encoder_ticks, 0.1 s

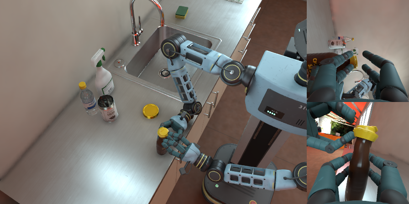R joints 51 101 -125 133 -81 -81 -140, 346 -395 95, 99 -15 7, -16 -96 21, 24, tips 19 -16 129, 19 24 132, -19 22 131, -19 -22 131. L joints 66 -17 -102 57 -136 -30 28, 374 -363 171, -5 -98 19, 1 19 98, 20, tips 19 18 131, 19 -18 131, -19 -18 131, -19 18 131. Torso joints 748. Camera 824 -126 1138, -49 -32 -81, -49 87 -4
2627,3194,627,3563,1130,1121,459,24,19,-16,129,19,24,132,-19,22,131,-19,-22,131,2802,1858,890,2696,501,1702,2368,20,19,18,131,19,-18,131,-19,-18,131,-19,18,131,748

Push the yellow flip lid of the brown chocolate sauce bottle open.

2626,3188,624,3553,1136,1125,452,9,18,-2,124,19,-9,117,-19,-7,119,-19,6,119,2803,1849,889,2686,501,1701,2371,20,19,18,131,19,-18,131,-19,-19,132,-19,18,131,747
